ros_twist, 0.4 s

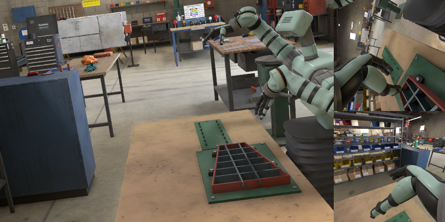R 502 -42 432, 54 51 -67, 75 -66 10, 81, tips 13 -10 103, 18 89 104, 3 90 105. L 362 330 171, 42 -3 -91, -6 100 -6, 38, tips 13 -14 105, 18 -64 106, 3 -65 106. Base. Camera 587 1933 646, 8 -96 -25, -99 -5 -13

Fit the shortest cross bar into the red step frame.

right_twist: {linear: {x: 0.001, y: 0.000, z: 0.000}, angular: {x: 0.00, y: 0.00, z: 0.00}}
right_gripper: {position: 0.081}
right_thumb: {thumb_x: 0.000, thumb_y: 0.000, thumb_z: 0.000}
right_index: {index_x: 0.000, index_y: 0.000, index_z: 0.000}
right_middle: {middle_x: 0.000, middle_y: 0.000, middle_z: 0.000}
left_twist: {linear: {x: -0.020, y: -0.001, z: 0.012}, angular: {x: 0.00, y: 0.00, z: 0.00}}
left_gripper: {position: 0.055}
left_thumb: {thumb_x: -0.001, thumb_y: 0.009, thumb_z: 0.000}
left_index: {index_x: 0.000, index_y: -0.012, index_z: 0.000}
left_middle: {middle_x: 0.000, middle_y: -0.012, middle_z: 0.000}
cmd_vel: {linear: {x: 0.000, y: 0.000}, angular: {z: 0.000}}
